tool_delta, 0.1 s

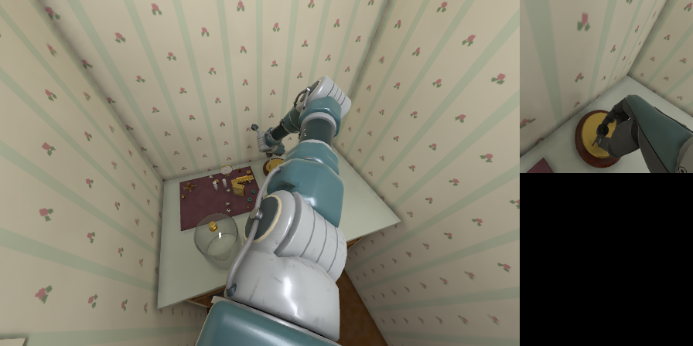R 60 634 690, -20 94 27, 79 -1 61, 8, tips 16 30 124, 17 62 125, 7 45 63, -10 43 56, -22 42 51. Base. Head -73 49. Camera 788, 0 75 66, 100 0 0

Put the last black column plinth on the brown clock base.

R498501505500500500492t502516495i502484495m500500500r500499500l500500500 B500500500
